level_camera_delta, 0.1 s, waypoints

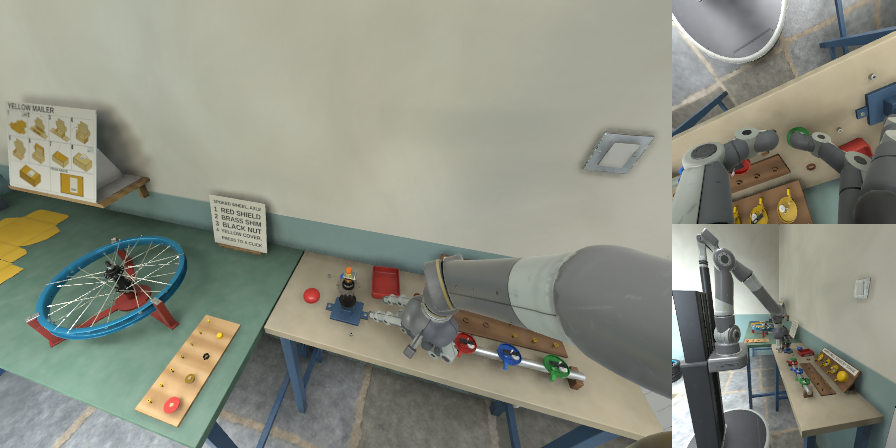R 207 646 344, 3 99 15, -72 -8 69, 13, tips 0 -19 158, 30 125 157, 0 17 160, -30 124 157. Base. Camera 734, 0 62 78, 100 0 0

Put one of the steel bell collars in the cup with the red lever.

R422508531502437500501t500501500i500500501m500501501r500500500 B500500500
